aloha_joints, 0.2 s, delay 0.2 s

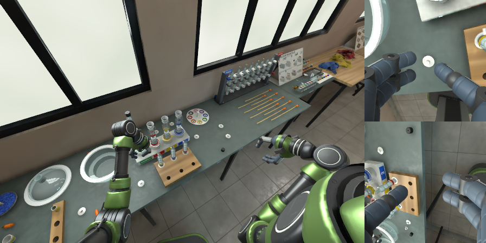R joints 59 4 134 68 -104 136, 391 -433 1108, 37 17 -91, -83 -38 -41, 41, tips 0 -29 145, 12 28 147, -12 28 147. L joints -8 18 99 27 -109 106, 562 135 970, 5 24 -97, -2 -97 -24, 21, tips 0 20 145, 12 -19 147, -12 -18 146. Torso joints 687. Base. Camera 112 -16 1691, 66 -12 -74, -18 -98 0
[-0.146, 0.313, 1.725, 0.478, -1.900, 1.858, 0.17, 0.000, 0.020, 0.145, 0.012, -0.019, 0.147, -0.012, -0.018, 0.146, 1.029, 0.066, 2.332, 1.180, -1.823, 2.373, 0.32, 0.000, -0.029, 0.145, 0.012, 0.028, 0.147, -0.012, 0.028, 0.147, 0.687, 0.000, 0.000, 0.000]

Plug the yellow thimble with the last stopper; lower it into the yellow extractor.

[0.081, 0.092, 1.746, 0.587, -1.808, 1.700, 0.17, 0.000, 0.020, 0.145, 0.012, -0.019, 0.147, -0.012, -0.019, 0.146, 1.028, 0.066, 2.332, 1.179, -1.822, 2.373, 0.32, 0.000, -0.030, 0.145, 0.012, 0.029, 0.147, -0.012, 0.028, 0.147, 0.687, 0.000, 0.000, 0.000]
